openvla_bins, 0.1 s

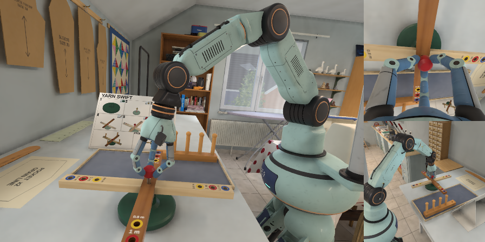R -86 132 470, -23 96 14, -91 -27 32, 24, tips 0 -19 145, 18 11 145, -18 10 146. Base. Camera 1212, 8 -97 -22

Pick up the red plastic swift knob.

128 128 128 128 128 128 17 128 128 128 128 128 128 128 128 128 128 128 128
